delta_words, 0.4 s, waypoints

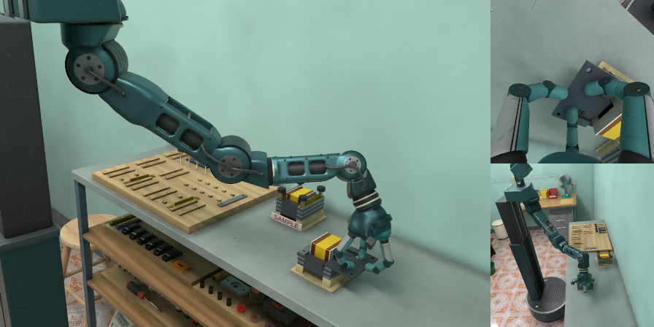R 299 604 925, -1 100 2, -73 -2 69, 34, tips 0 -17 136, 25 15 136, -26 15 137. Base. Camera 665, 2 36 93, 100 -5 0

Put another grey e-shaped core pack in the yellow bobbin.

R left 5 away 5 tipaway 0 close 15t500509495i475489481m526489481 B500500500
